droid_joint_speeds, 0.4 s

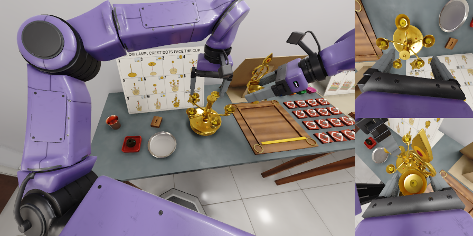R joints 121 55 83 100 107 83 -54, 506 -124 239, 15 63 -76, 97 -24 0, 75. L joints 134 16 70 81 95 112 -149, 476 25 220, 0 0 -100, -16 99 0, 94. Torso joints 609. Base. Head 18 52. Camera 122 22 498, 59 19 -79, 31 -95 0

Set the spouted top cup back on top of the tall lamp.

[-0.03, -0.32, 0.03, -0.04, 0.00, -0.21, 0.32, 0.31, 0.21, 0.77, -0.03, 0.94, -0.05, -0.06, 0.20, 0.00, 0.000, 0.000, 0.000, 0.000, 0.00, 0.00]
